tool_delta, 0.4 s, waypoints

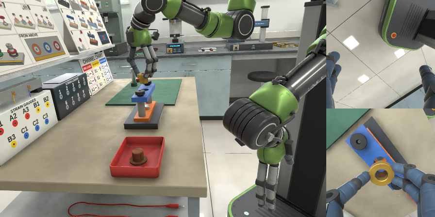R -78 148 741, 2 100 -2, 76 -3 -65, 33, tips 0 -25 145, 12 26 146, -12 25 147. L 264 373 446, 29 95 10, 68 -28 68, 126, tips 0 75 145, 12 -74 147, -12 -74 147. Base. Camera 1114, -2 36 93, 100 5 0

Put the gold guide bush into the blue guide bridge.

R500498520501500500485t500514495i500486496m500487497 L500500500500500500500 B500500500
